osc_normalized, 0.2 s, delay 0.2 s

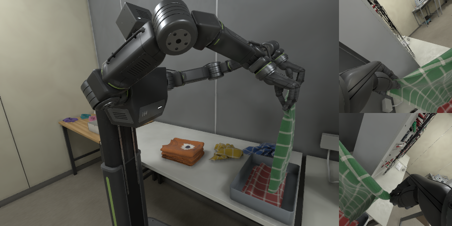R 608 54 413, 10 4 -99, 98 -17 9, 0, tips 13 37 104, 20 44 106, 4 35 104, -11 39 102, -24 40 92. L 659 299 447, 8 -2 -100, -98 20 -8, 0, tips 12 -40 104, 17 -47 107, 1 -41 107, -11 -38 102, -23 -40 91. Base. Camera 527 -567 547, -47 84 -25, 88 47 -6

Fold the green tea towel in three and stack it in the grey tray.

[-0.022, 0.008, -0.068, 0.000, 0.000, 0.000, 0.99, 0.000, 0.000, 0.000, 0.000, 0.000, 0.000, 0.000, 0.000, 0.000, 0.000, 0.000, 0.000, 0.000, 0.000, 0.000, -0.022, 0.006, -0.063, 0.000, 0.000, 0.000, 1.00, 0.000, 0.000, 0.000, 0.000, 0.000, 0.000, 0.000, 0.000, 0.000, 0.000, 0.000, 0.000, 0.000, 0.000, 0.000, 0.000, 0.000, 0.000]
